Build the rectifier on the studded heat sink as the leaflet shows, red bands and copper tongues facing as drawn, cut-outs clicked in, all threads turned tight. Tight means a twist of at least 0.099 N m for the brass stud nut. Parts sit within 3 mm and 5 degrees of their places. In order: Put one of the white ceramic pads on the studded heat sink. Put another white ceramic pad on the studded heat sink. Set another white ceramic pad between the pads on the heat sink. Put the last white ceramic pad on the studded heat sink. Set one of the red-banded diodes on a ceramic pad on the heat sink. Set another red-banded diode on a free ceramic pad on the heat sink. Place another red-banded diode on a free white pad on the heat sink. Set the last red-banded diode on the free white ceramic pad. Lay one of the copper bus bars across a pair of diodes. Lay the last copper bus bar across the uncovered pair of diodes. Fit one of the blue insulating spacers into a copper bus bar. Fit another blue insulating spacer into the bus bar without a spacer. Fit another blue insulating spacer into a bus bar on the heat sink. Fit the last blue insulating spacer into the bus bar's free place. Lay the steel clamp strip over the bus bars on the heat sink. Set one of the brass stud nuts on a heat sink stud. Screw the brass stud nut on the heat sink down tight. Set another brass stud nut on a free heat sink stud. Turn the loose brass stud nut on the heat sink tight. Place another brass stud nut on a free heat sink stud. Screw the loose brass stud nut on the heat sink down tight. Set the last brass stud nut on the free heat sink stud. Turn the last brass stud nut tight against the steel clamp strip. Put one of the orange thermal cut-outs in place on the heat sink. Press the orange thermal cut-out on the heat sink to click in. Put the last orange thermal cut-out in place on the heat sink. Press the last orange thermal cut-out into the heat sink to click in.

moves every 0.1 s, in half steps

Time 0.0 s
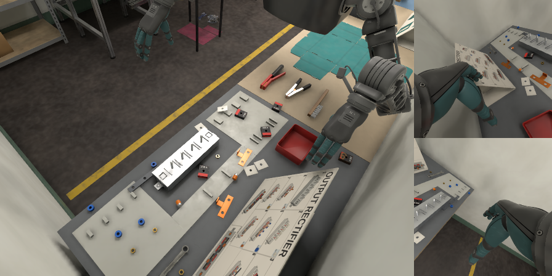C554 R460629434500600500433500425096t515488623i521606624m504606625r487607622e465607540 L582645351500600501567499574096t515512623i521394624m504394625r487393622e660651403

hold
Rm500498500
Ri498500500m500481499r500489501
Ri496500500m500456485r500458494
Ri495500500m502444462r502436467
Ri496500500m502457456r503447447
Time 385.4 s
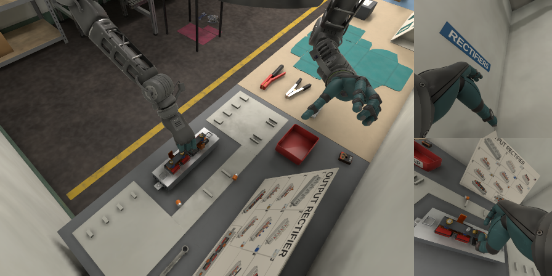C554 R484679371500600500563500422013t517527607i517566608m506544574r490540566e407583436 L560591334434515427459574553096t515512623i521394624m504394625r487393622e610628463

R503506504500482500500t500501499i500499499m500500501r500500501
R505506505500476500500t500503499i500497499m500500499r500500499
R505506505500470500500t500503499i500497499m500500497r500500497
R505508503500468500500m500500497r500500497
R505510503500468500500t500499501i500501501m500500502r500500502
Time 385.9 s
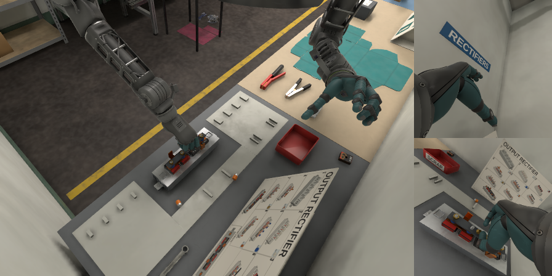C554 R485681373500600500579500439006t517532605i518562606m506544571r490540563e407581431 L560591334434515427459574553096t515512623i521394624m504394625r487393622e610628463

R505512503500472500500t500500501i500499501m500500503r500500503
R502512502500480500500t500498501i500501501m500500503r500500503
R500512500t500501500i500498500r499500500
R500512500502496500500t500499501i500501501r500500501
R500512502
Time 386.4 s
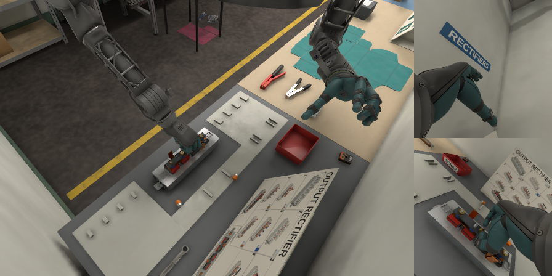C554 R486684373501600501588500452006t517531606i518562608m506543574r490540566e408580426 L560591334434515427458574553096t515512623i521394624m504394625r487393622e610628463

R500510500i500501500
R500506500
hold
hold
Rt500505500i500495500
hold
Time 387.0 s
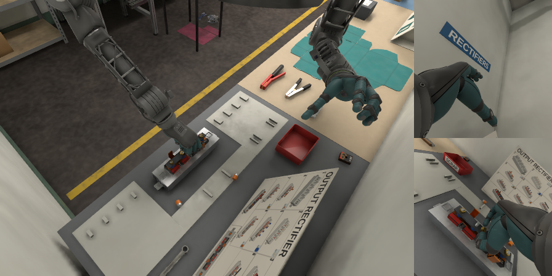C554 R486685373501600501588500452007t517531607i518563608m506543574r490540567e408581426 L560591334434515427459574553096t515512623i521394624m504394625r487393622e610628463

hold
Ri500495500
Rt500501500i500495500
Rt500496500
Ri501495500
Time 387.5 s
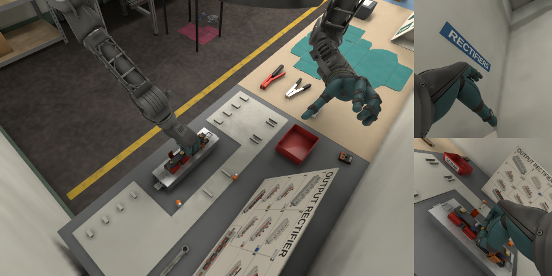C554 R486685373501600501588500452000t517535607i519556608m506543574r490540567e408581426 L560591334434515427459574553096t515512623i521394624m504394625r487393622e610628463

Rt500500499i500499499r500500499
Rt501505498i501497498m500500498r500500498
Rt500504500i500497500m500500501r500500499
Rt500499500i500500501
Rt500501500i500498499m500500501
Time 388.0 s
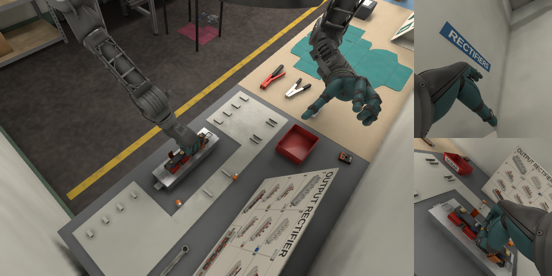C554 R486685373501600501588500452000t517535606i519553609m506543574r490540565e408581426 L560591334434515427459574553096t515512623i521394624m504394625r487393622e610628463

Rt501504498i501496497m500500497r500500497
hold
Rt501505498i501496498m500500497
Rt500505498m500500497r500500497
Rm500500497
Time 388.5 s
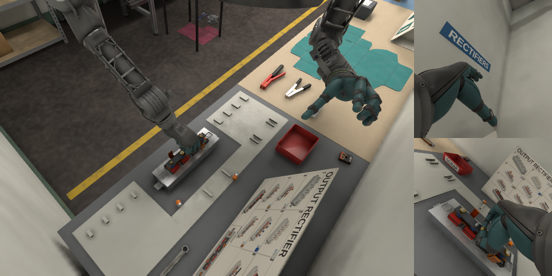C554 R486685373501600501588500452000t518536606i519553608m506543570r490540562e408581426 L560591334434515427459574553096t515512623i521394624m504394625r487393622e610628463

Ri500495497m500500497r500500497
hold
Rm500500497r500501497
hold
R500496500
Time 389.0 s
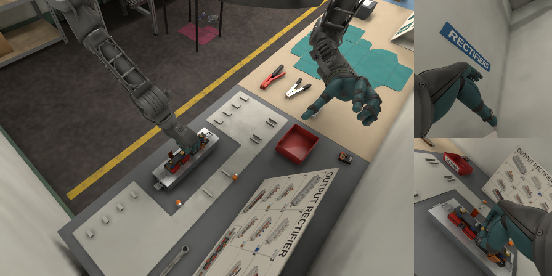C554 R486685373501600501588500452000t517536606i519553608m506543566r490541558e408581426 L560591334434515427459574553096t515512623i521394624m504394625r487393622e610628463

R502486500500502500500m500501498r500501498
R511482492500506500500
R523488480500512502500
R542496462500520500500m500501498r500501500
R558500447498530500500
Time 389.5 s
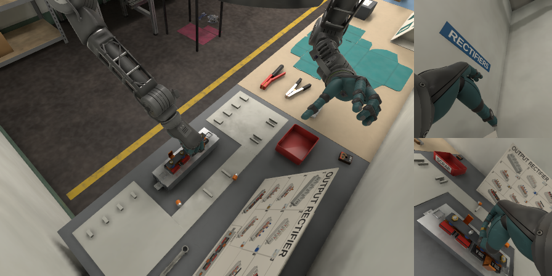C554 R491683369500600501583500445000t517536606i519553608m506544564r490542556e410585426 L560591334434515427459574553096t515512623i521394624m504394625r487393622e610628463

R566504438498538500500
R571508433500546500500
R568522435500548500500
R559546445498548500500
R542564462498542500500e576576503
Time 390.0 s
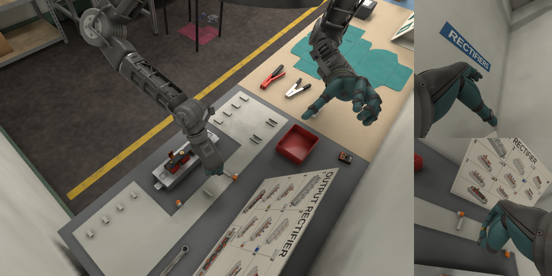C554 R508688352500600501555500416000t517536606i519553608m506545562r490543556e427607423 L560591334434515427458574553096t515512623i521394624m504394625r487393622e610628463

R521570482498534502500
R505562493498524502500
R500548502500514500500
R500530500500508500500
R498516500
